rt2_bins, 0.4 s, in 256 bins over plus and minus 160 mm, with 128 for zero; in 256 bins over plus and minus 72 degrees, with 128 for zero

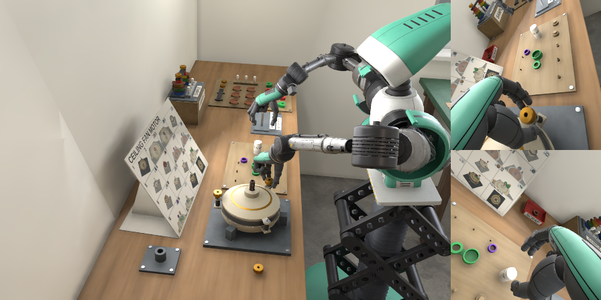R 442 -209 150, 0 1 -100, 100 1 0, 51, tips 15 14 124, 23 80 125, 6 80 125, -10 40 66, -22 39 60. L 408 95 100, -1 1 -100, -48 87 1, 34, tips 15 -22 124, 23 -71 125, 6 -71 125, -10 -41 66, -21 -39 60. Base. Camera 455 1283 926, 7 -85 -52, -99 -10 3

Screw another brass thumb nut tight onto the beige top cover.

0 128 128 128 128 128 128 119 128 128 128 128 128 128 128 128 128 128 128 128 128 128 128 128 127 129 128 127 175 164 128 128 128 128 128 128 128 128 128 128 128 128 128 128 128 128 128 128
